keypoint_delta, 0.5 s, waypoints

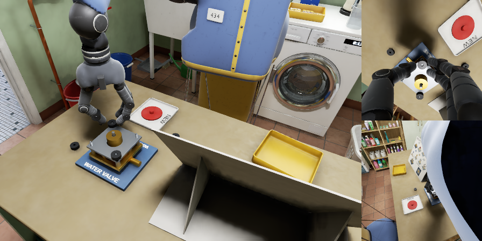R -183 445 516, 0 100 0, 96 0 28, 25, tips 0 -24 176, 15 23 178, -15 23 178. Camera 552, 2 66 75, 100 -3 0

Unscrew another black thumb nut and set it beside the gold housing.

R501500501511500539487501462t500500500i500499500m500501500
